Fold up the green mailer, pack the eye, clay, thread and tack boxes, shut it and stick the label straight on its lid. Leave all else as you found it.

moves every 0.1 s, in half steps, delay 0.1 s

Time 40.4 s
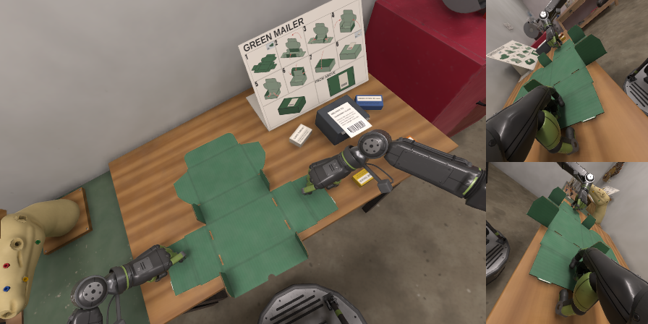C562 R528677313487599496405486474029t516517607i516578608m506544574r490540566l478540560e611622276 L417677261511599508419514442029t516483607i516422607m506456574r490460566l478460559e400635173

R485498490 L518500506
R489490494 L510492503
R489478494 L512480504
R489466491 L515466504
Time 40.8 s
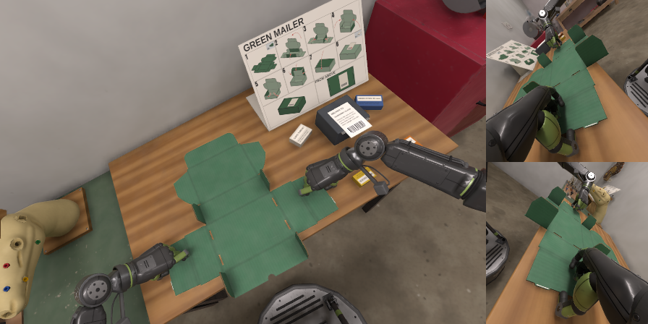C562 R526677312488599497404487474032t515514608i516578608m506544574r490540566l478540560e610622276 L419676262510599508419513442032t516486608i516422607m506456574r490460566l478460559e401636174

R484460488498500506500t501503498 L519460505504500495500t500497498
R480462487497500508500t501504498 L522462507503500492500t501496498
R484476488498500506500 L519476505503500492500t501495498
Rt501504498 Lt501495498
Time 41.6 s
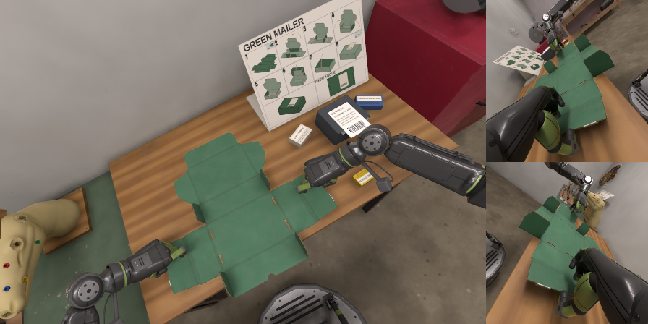C562 R524668312484599496405484474030t515515607i516578608m506544574r490540566l478540560e611620277 L421668264514599510420517442030t515485607i516422607m506456574r490460566l478460559e400634174

hold
Lt501497498
R489500491496498505500 L515500504
R483490486495498509500 L521492506505502491500
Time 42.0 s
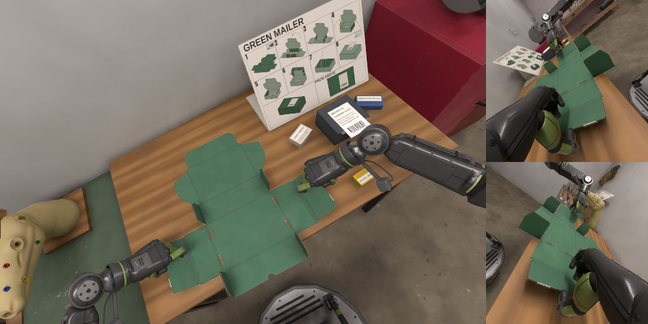C562 R524668312484599496405484474029t516516607i516578608m506544574r490540566l478540560e611620277 L421667264514599510420517442030t516484607i516422607m506456574r490460566l478460559e400634174

R472482483495500516500 L528482509510502485500
R462474478492500524500e500506497 L539476515513500480500t501497499
R453472473491500528500t501502499 L548472520516500477500
R451468475492500527500 L551468522514500475500
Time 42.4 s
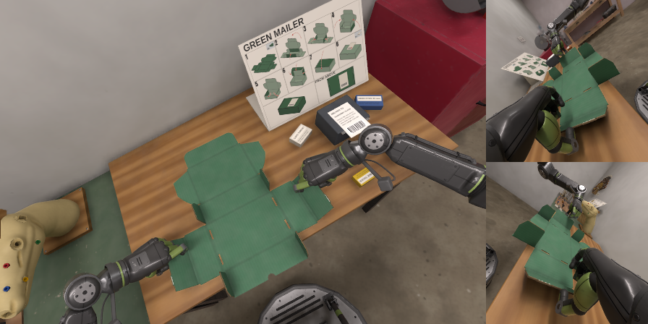C562 R519663309474596493407473474027t516518606i516578608m506544574r490540566l478540560e611621277 L425662265521596516421527444028t516482606i516422607m506456574r490460566l478460559e400635175

R456454475493500522500t500499500 L548454523513500480500t500501500
R453448473496500515500t500499500 L551450519510500487500
R446450468498500509500t500499500 L557450522506500492500
R441458469t500499500 L563458527
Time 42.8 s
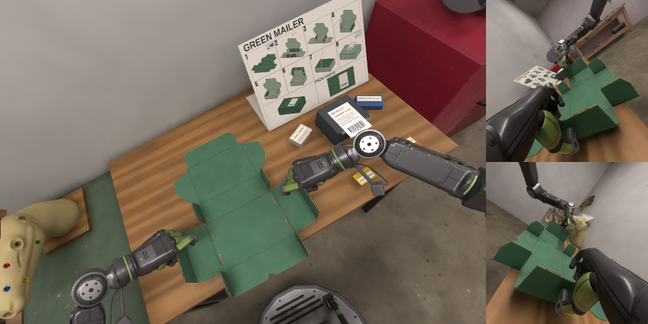C562 R508655304459591488413458476028t517518606i516578608m506544574r490540566l478540560e609623277 L436654271534591524426542448029t517483607i516422607m506456574r490459566l478460559e403639177

R436466468t500498500 L566466529t499500500
R436474468 L563474529
R442480470t499498500e466498521 L559482526e509500537
R459488478 L544488519
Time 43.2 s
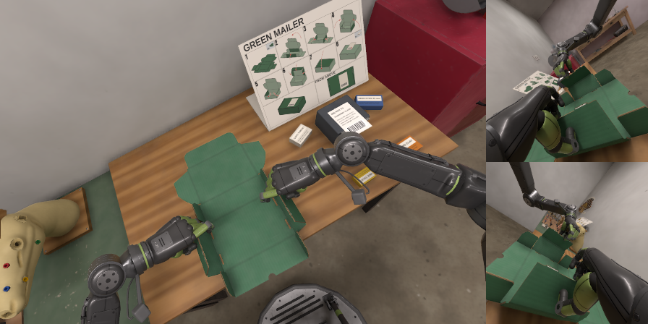C562 R495647298458590488413456476029t517516607i516578608m506544574r490540566l478540560e602624281 L449647277536590525427544448029t516483607i516422607m506456574r490460566l478460559e405640186

R481492488 L521490509
R512494501 L491494493t500501500
R539494515 L463494479
R562496528501500498500 L439496468500500503500
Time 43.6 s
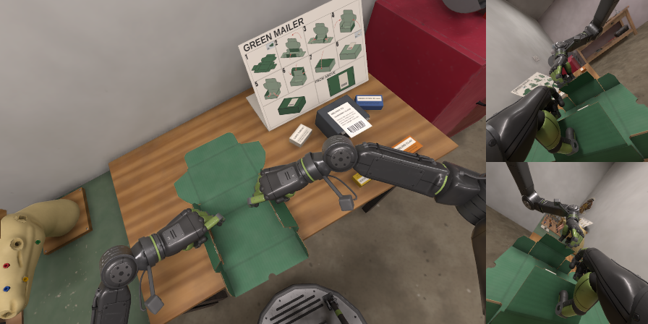C562 R490645296458590488413456476030t516516607i516578608m506544574r490540566l478540560e599623283 L454645279536590525427544448029t516483607i516422607m506456574r490460566l478460559e405639189

R574496535502500494500 L427498463496500505500
R577498535502500491500 L423498462494500508500
R571498533503500490500 L427498466493500509500
R557498527503500490500t500501500 L444498471493500509500
